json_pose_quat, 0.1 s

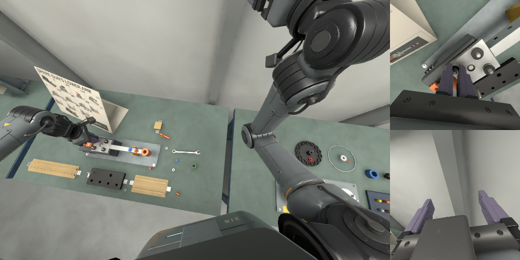R 538 -240 669, 99 0 -14, 0 -100 0, 94. L 489 474 147, 1 0 -100, -95 -30 -1, 13. Base. Camera 211 -11 822, 30 -7 -95, -21 -98 0
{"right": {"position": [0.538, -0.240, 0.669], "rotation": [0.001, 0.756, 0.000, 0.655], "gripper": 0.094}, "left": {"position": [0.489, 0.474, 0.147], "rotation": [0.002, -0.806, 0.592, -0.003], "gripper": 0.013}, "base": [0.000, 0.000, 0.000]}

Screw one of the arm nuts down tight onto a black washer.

{"left": {"rotation": [0.002, -0.806, 0.593, -0.003], "gripper": 0.028}}
